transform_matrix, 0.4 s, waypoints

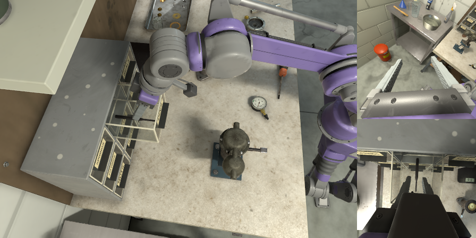R 140 -860 269, 2 -41 -91, -100 3 -3, 30. L 362 62 355, 42 -67 -62, -71 -67 24, 80. Camera 434 -681 836, -44 -11 -89, -15 99 -5
right matrix: -0.039 -0.999 0.016 0.140 -0.911 0.029 -0.411 -0.860 0.410 -0.031 -0.911 0.269; gripper: 0.030
left matrix: 0.573 -0.705 0.418 0.362 -0.335 -0.667 -0.666 0.062 0.748 0.242 -0.618 0.355; gripper: 0.080

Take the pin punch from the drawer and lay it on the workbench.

right matrix: -0.006 -1.000 -0.005 0.140 -0.916 0.008 -0.401 -0.880 0.401 0.002 -0.916 0.222
